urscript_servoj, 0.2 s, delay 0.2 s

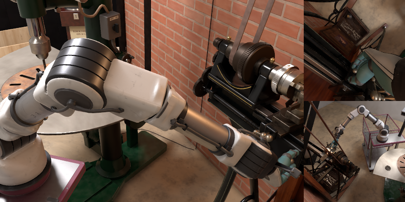R joints 113 46 33 90 -136 -26 -95, 415 -850 983, 81 -58 -6, -5 2 -100, 29, tips 15 24 125, 21 66 125, 5 71 125, -13 69 121. Camera -241 -648 1568, 80 22 -56, 27 -96 0
servoj([1.9656, 0.8014, 0.5814, 1.5765, -2.3803, -0.4523, -1.6633])
rq_move(177)
set_thumb([0.015, 0.024, 0.125])
set_index([0.021, 0.066, 0.125])
set_middle([0.005, 0.071, 0.125])
set_ring([-0.013, 0.069, 0.121])

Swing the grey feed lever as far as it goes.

servoj([2.0318, 0.8074, 0.6265, 1.6092, -2.4004, -0.4547, -1.6808])
rq_move(119)
set_thumb([0.015, 0.006, 0.125])
set_index([0.021, 0.088, 0.125])
set_middle([0.003, 0.079, 0.124])
set_ring([-0.013, 0.087, 0.122])
